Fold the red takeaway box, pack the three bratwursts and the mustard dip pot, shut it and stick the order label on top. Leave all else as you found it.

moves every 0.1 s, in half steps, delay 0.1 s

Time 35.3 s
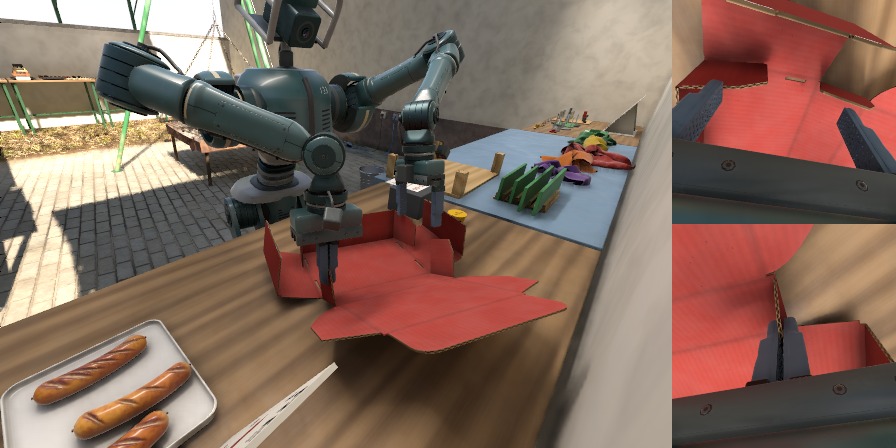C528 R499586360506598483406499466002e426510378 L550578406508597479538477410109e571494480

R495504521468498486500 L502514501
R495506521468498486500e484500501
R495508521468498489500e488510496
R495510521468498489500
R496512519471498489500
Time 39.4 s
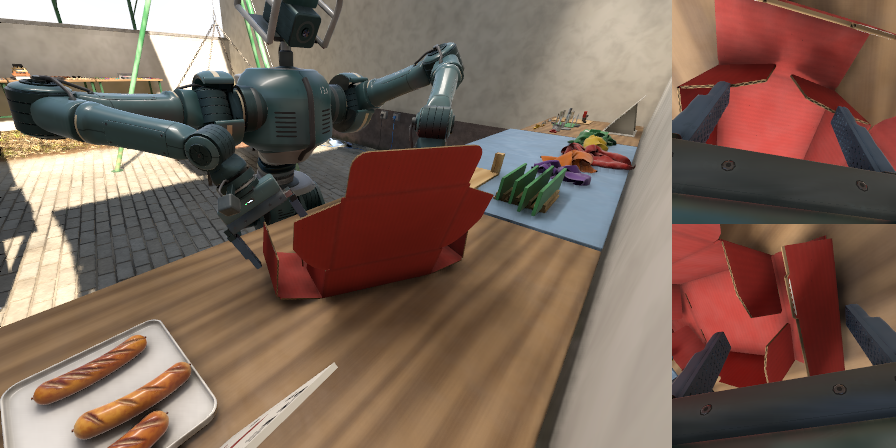C528 R479580376552585501419550470110e378523391 L551581405501600498536498407097e570501473

hold
R516542505e521494485
R530574510e539496474
R535546513498502499500e536494477
R533494512494504498500
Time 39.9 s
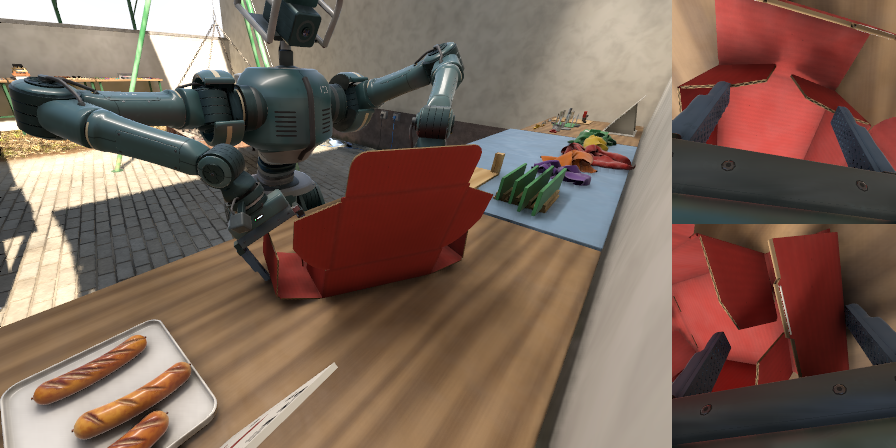C528 R483589378552586501419550470110e382523388 L551581405501600498536498407097e570500473

R541468512489508495500
R544472515486510495500 L499516504505502504487
R535482510489508495500 L499520502
R521486505492504494500 L498520499503504502477
R513490502494504495500 L497520498
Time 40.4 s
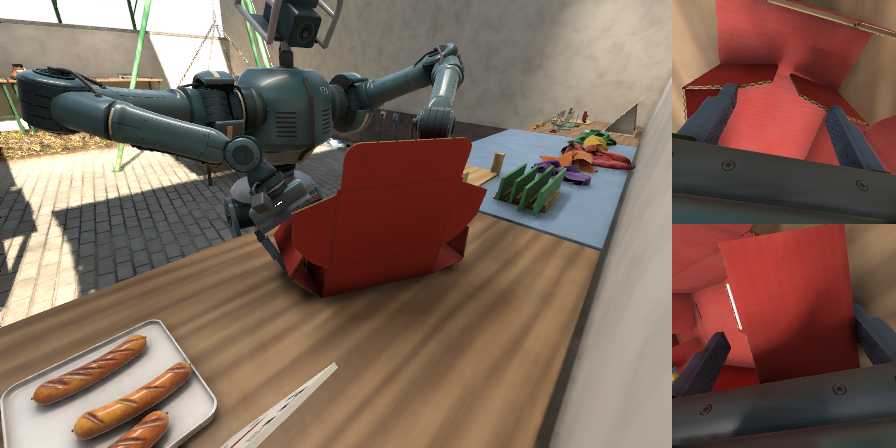C528 R492583381554583490418550470110e389519384 L551582405500600499535499406080e570501473

R513492502492504497500 L495520496503502502482
R512492504494504498500 L495522496503500502500
R512490504494504495500 L492520497
R512480504495506486500
R513470502496508475500 L496518499502500501500
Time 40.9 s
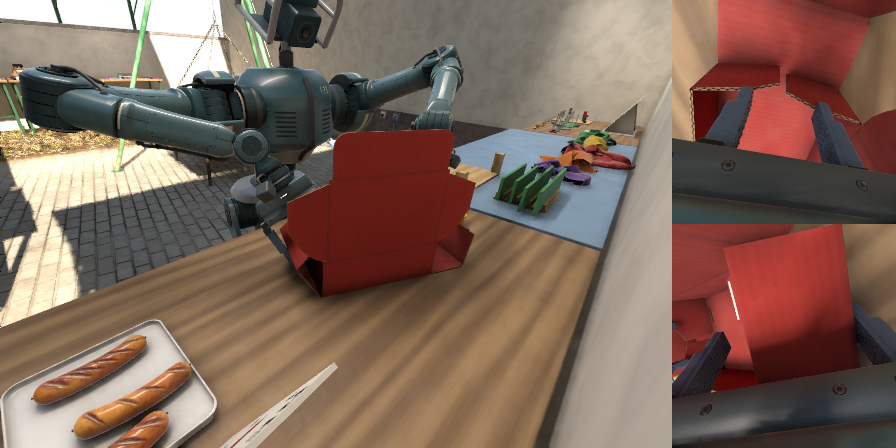C528 R495580382557580482419551470110e391519383 L550583405501600499535499406057e570502472

R516470502498510469500
R518478503500510470460
R510494503499506482460
R500506500497504493460
R494514495498502499460
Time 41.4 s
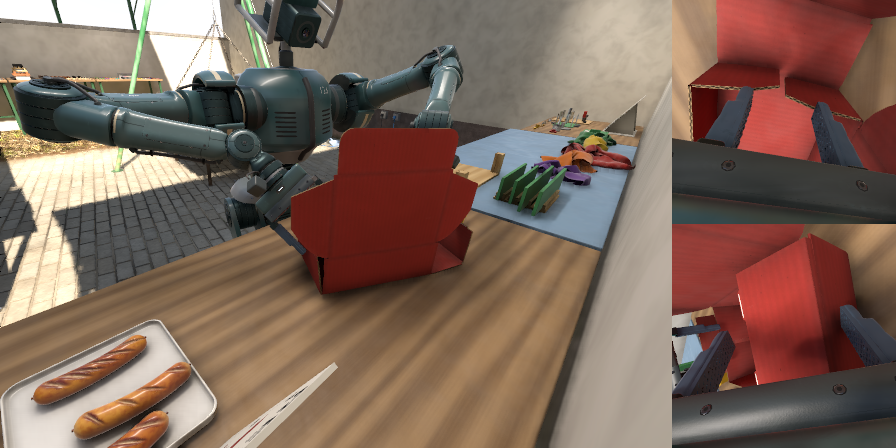C528 R497575383571566475430566474096e386523386 L550583405501600499535499406057e569502472

R494516495499502502468
R494514495499502502500
R495514496498502503479
R497516498495500511500
R501516498492500521500e540478482
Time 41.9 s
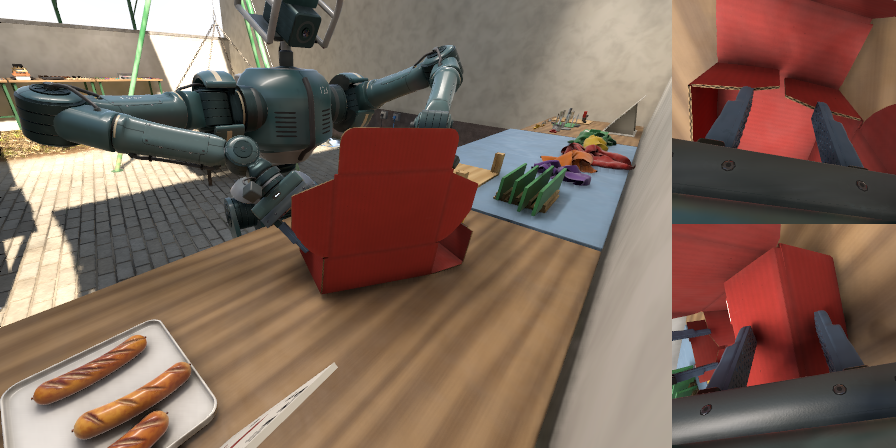C528 R495579382569566472428564474053e385525386 L550583405501600499535499406057e569502472

R506516499490500527500
R506516499490500527500
R506518499490500527500
R506518499490500530488
R504520498489500532500
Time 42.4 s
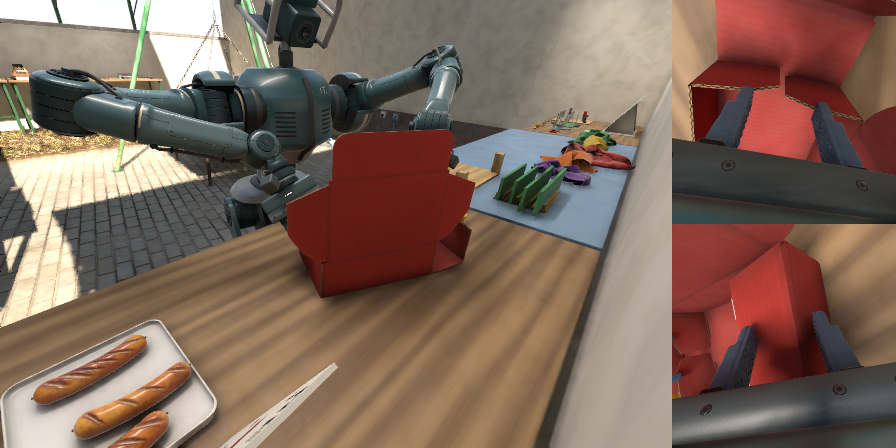C528 R496582382552578465415543469052e396519381 L549583404500600499535499406057e569502471

R503524500487498535500
R503528500489498536500e583472488
R500530497489500536488
R495532494489500532500
R495534496493498527500
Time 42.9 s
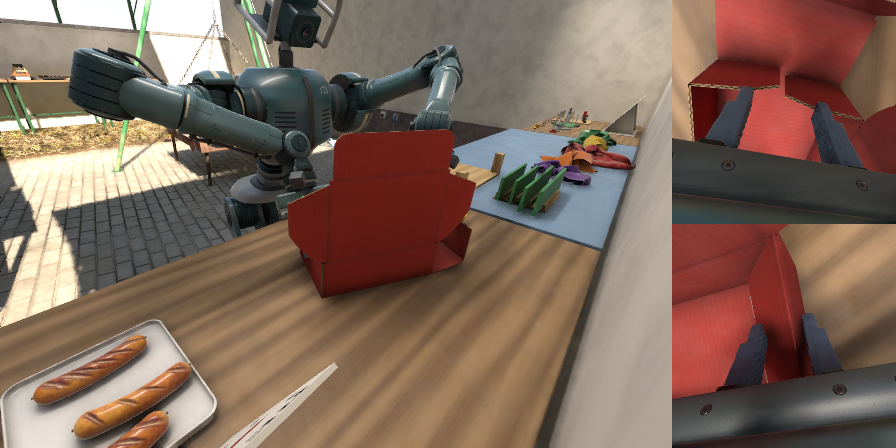C528 R494587382525586455406510466032e416512378 L550583404501600499535499406057e569502471

R497528498495498516497
hold
R498510499502500501500
hold
hold
R501502498500500500500 L501502498500500500500
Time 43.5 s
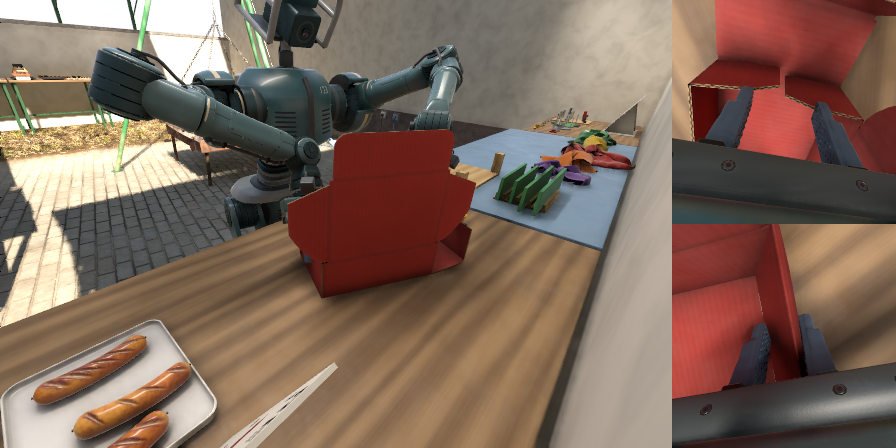C528 R494591382518586453406500465029e423512377 L550583404500600499535499406057e569502471

hold
hold
hold
hold
R491508496499500509490 L500510500
R482514494497500515490 L500516500
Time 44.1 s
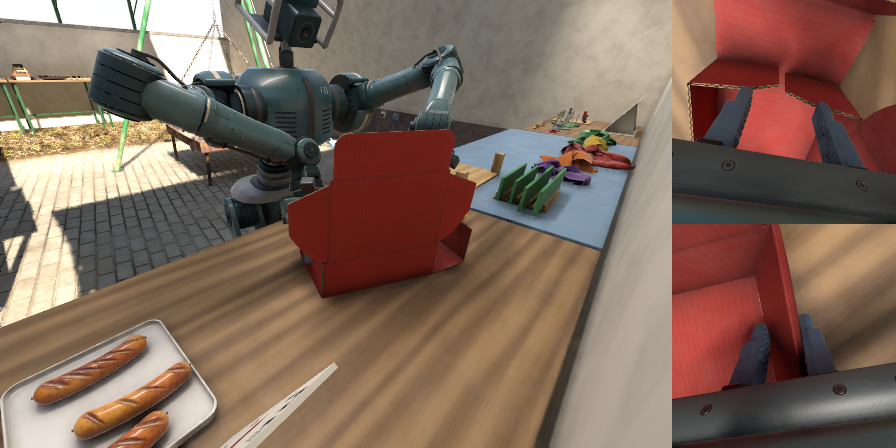C528 R494591382518586452406500465029e423512377 L550583404500600499535499406058e569502471

R479520495496502519484 L502518501
R482522494497502518500
R490526497498500513500
R494534498
R494544498
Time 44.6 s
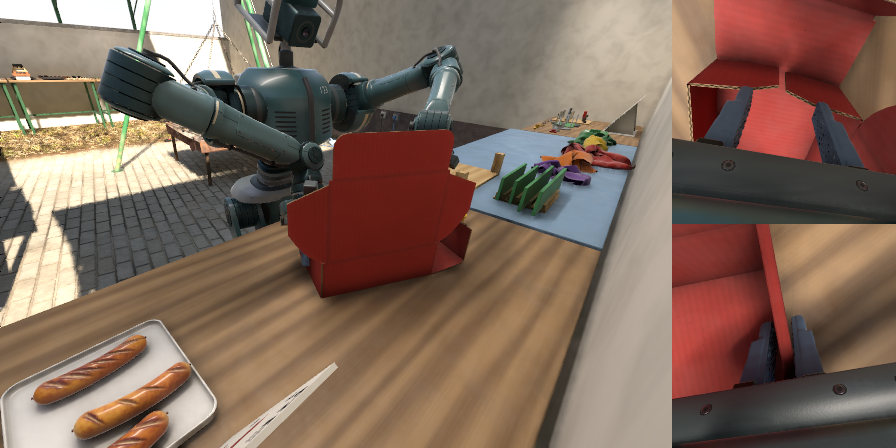C528 R491593381509586449407490466016e427512377 L549583404501600499535498406058e569502471

R496550499501502506494
R496552499
R498554499499498504510
R498550496
R501502496500502500500 L504504495
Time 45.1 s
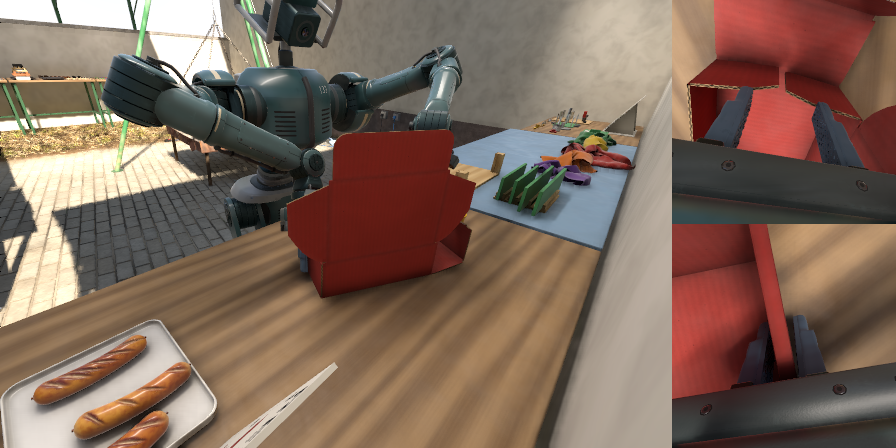C528 R491597381508588453407490466023e428514377 L550583404501600498535498406058e569502471

hold
R504500491
R501502498493498500491
hold
hold
